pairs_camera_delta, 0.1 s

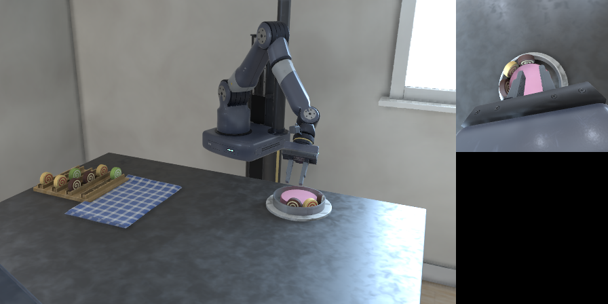R 211 89 1398, -26 89 -36, -95 -16 28, 32. Base. Camera 1376, 1 -94 -33

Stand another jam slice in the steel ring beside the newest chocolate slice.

position x=-54 y=-9 z=+14 rotation rx=+2.6 ry=-1.7 rz=+0.5 | base forward=+0 left=+0 turn_left=+0.0
